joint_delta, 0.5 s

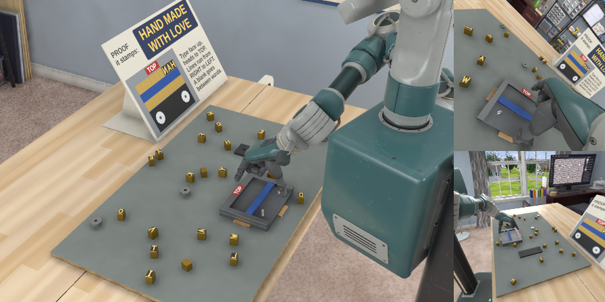R joints 92 46 -114 142 -146 74 -89, 389 -51 72, 2 -3 -100, 95 30 1, 72, tips 15 -12 123, 15 106 124, 6 43 74, -10 40 66, -22 40 59. Torso joints 753. Camera -283 707 885, 59 -57 -58, -70 -72 0

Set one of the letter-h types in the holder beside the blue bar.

R512511518457537504506475t500520502i500484502m500500500r500500500l500500500
